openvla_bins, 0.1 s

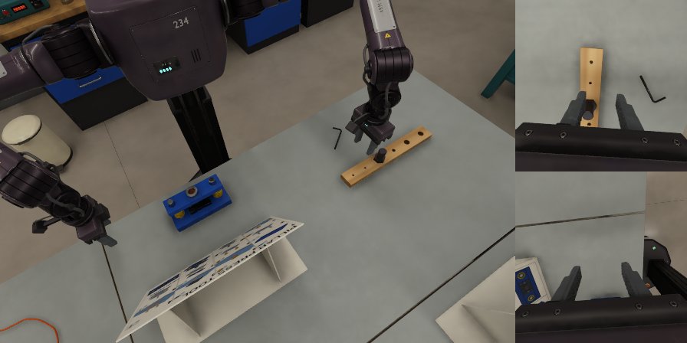R -413 169 803, 9 52 85, -50 -71 49, 60. L 320 -81 870, 9 52 85, -50 -71 49, 44. Base. Camera 856, -9 -52 -85

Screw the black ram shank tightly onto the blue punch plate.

128 128 128 128 128 128 139 144 127 134 128 128 128 103 128 128 128
